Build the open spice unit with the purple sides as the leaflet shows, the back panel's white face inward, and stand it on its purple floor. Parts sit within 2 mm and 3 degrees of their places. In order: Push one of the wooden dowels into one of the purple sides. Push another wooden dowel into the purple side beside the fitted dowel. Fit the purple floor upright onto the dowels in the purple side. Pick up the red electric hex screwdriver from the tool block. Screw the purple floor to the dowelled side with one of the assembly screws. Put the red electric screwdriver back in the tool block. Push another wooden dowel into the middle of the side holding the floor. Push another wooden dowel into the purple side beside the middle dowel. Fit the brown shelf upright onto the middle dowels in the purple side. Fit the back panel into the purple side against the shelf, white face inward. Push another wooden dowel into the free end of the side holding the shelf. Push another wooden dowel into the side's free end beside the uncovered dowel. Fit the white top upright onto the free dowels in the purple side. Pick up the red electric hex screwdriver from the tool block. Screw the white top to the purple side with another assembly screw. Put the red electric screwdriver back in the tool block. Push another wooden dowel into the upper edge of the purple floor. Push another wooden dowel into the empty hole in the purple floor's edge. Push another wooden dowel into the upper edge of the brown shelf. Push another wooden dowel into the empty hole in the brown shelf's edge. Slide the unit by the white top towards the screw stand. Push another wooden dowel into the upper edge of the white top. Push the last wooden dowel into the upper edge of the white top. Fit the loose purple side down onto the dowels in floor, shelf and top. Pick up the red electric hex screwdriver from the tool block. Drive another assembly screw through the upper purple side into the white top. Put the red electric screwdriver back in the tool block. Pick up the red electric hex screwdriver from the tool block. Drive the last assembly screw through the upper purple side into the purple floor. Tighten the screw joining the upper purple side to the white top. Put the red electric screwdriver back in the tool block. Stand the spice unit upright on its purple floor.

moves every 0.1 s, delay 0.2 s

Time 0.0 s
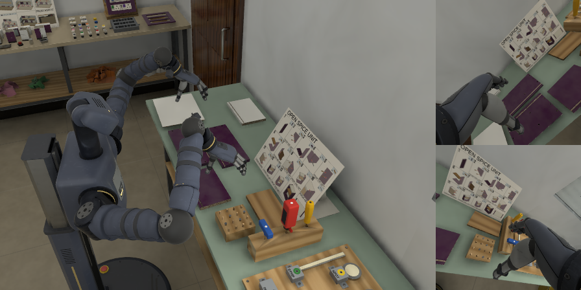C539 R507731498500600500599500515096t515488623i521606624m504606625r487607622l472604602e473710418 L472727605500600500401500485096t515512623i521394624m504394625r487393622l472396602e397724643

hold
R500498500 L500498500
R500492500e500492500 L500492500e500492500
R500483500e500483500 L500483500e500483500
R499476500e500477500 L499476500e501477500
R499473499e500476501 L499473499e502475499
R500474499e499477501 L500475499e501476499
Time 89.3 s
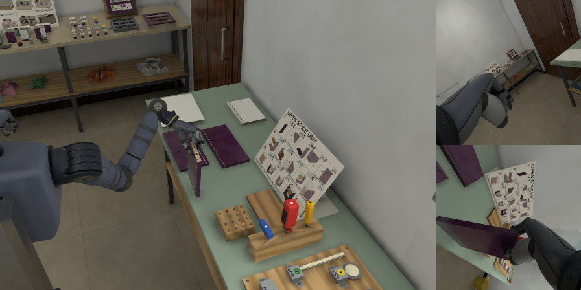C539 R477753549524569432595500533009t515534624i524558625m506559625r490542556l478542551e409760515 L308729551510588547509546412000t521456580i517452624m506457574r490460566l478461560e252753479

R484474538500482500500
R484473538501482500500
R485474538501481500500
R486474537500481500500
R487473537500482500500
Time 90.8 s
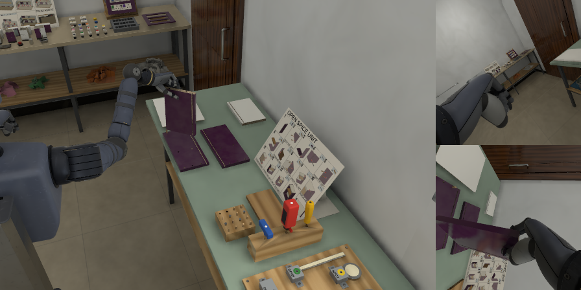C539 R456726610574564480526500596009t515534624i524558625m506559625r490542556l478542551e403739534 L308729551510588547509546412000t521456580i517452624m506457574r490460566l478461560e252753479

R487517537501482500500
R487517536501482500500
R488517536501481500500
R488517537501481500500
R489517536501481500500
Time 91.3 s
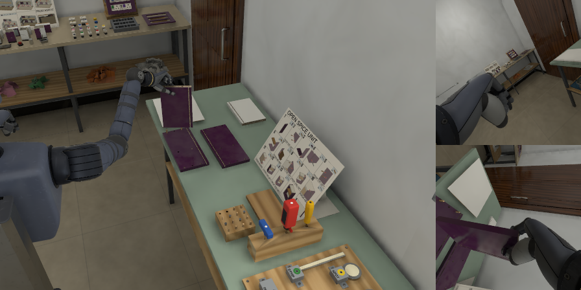C539 R449735631576564505493500600009t515534624i524558626m506558625r490543556l478542551e404738535 L308729551510588547509546412000t521456580i517452624m506457574r490460566l478461560e252753479

R489519534501482500500
R491521529500485500500
R494523518500491501500
R498524507501496501500
R500516500
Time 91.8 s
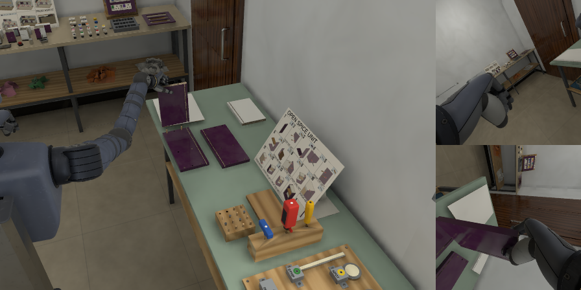C539 R443746650571564528463500593009t515534624i524558626m506558625r490543556l478542551e408732538 L308729551510588547509546412000t521456580i517452624m506457574r490460566l478461560e252753479

hold
hold
hold
hold
hold
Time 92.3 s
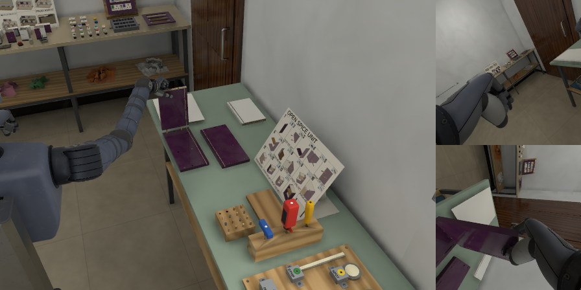C539 R443751650570565530461499592009t515534624i524558626m506558625r490543556l478542551e409732538 L308729551510588547509546412000t521456580i517452624m506457574r490460566l478461560e252753479

hold
hold
R499498499500500499500
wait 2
R500499500
hold
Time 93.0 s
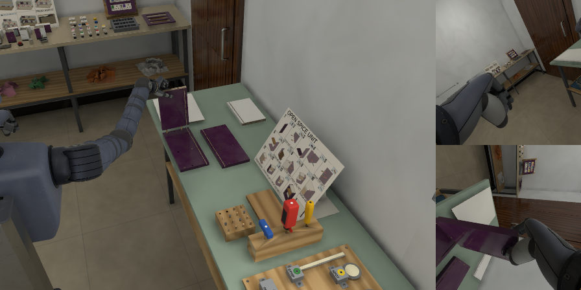C539 R443751650571564530461500592009t515534624i524558626m506558625r490543556l478542551e409733538 L308729551510588547509546412000t521456580i517452624m506457574r490460566l478461560e252753479

R500498499500500500500
hold
R500499499t506545472i494472484
R500502501
R501504502
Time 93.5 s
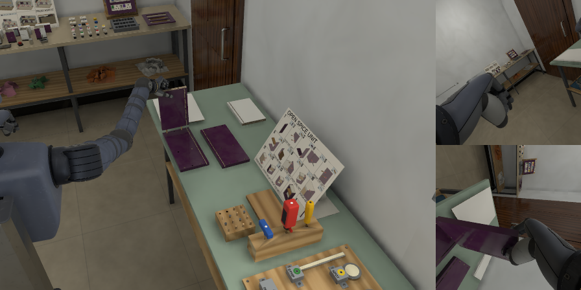C539 R443751651571564530461500592009t515534624i524558626m506558625r490543556l478542551e409732538 L308729551510588547509546412000t521456580i517452624m506457574r490460566l478461560e252753479

R501504502
R500503500
R499503499
R499505499
R499507500
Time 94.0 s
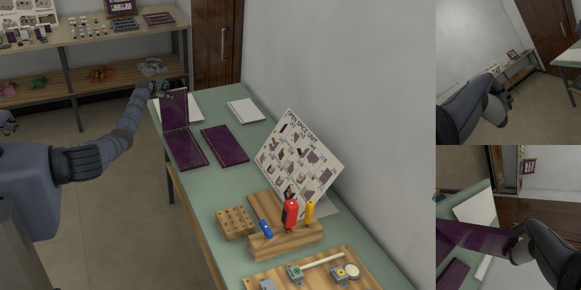C539 R444753651571564530461500592009t514534624i524557625m506558625r490543556l478542551e409732538 L308729551510588547509546412000t521456580i517452624m506457574r490460566l478461560e252753479

R499509500
R499510500
hold
hold
R500503499
R500496499
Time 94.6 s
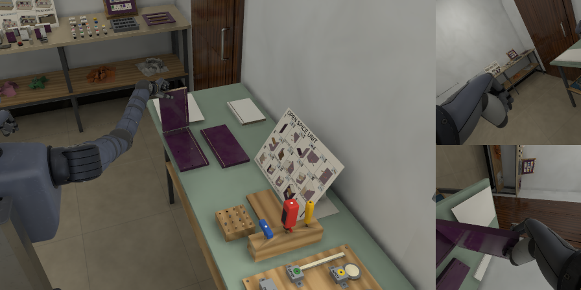C539 R443754651571563531461498592009t513534624i524557625m506558625r490543556l478542551e409732538 L308728550510588547509547412000t521456580i517452624m506457574r490460566l478461560e252753479

R500492500
R500488500
R499487499
R499491499
R499497499
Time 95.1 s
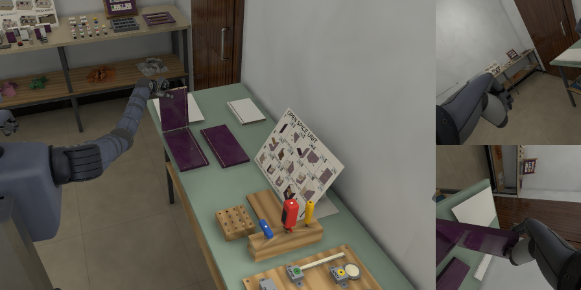C539 R444752652570564530461500592009t514533624i524557625m506558625r490543556l478542551e409731538 L308729551510588547509546412000t521456580i517452624m506457574r490460566l478461560e252753479

R500502500t509546471i494473485
R500504500
R500503499
R499501499
R499499499
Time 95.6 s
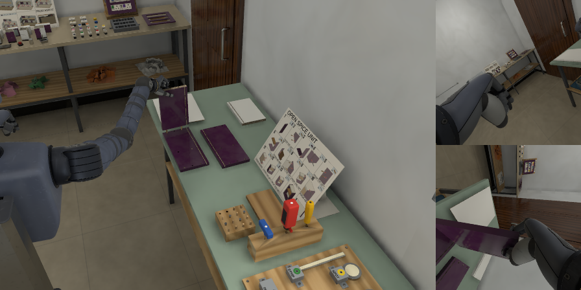C539 R444751652570564530461500592009t514533624i523557625m506558625r490543556l478542551e409731538 L308729551510588547509546412000t521456580i517452624m506457574r490460566l478461560e252753479

hold
hold
R500495499502502500500
R501492498504504501500
R501496498
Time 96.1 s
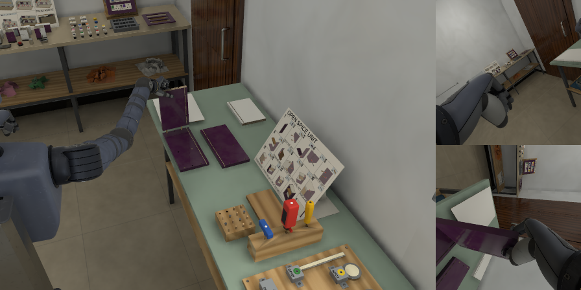C539 R444752651571564530461500592009t514533624i523557625m506558625r490543556l478542551e409731538 L308729551510588547509546412000t521456580i517452624m506457574r490460566l478461560e252753479

R500501499501501500500
R500504499
R500504499
hold
hold
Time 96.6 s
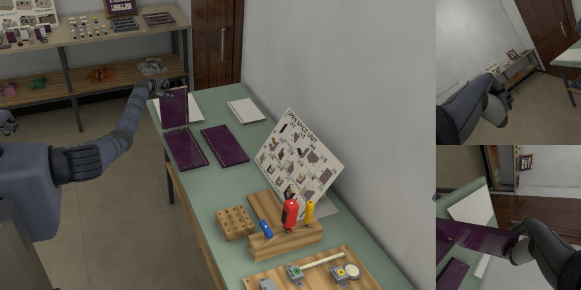C539 R444751651571564529465496593009t514533624i523557625m506558625r490543556l478542551e409732538 L308729551510588547509546412000t521456580i517452624m506457574r490460566l478461560e252753479

hold
hold
hold
R499498499
R499497499
hold
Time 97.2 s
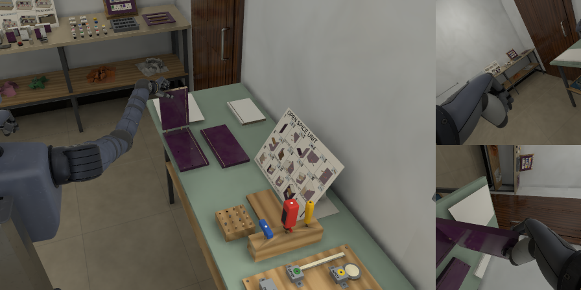C539 R444752651571564529465496593009t514533624i523557625m506558625r490543556l478542551e409733537 L308729551510588547509546412000t521456580i517452624m506457574r490460566l478461560e252753479

hold
hold
R500501499
R500504499
R500505499
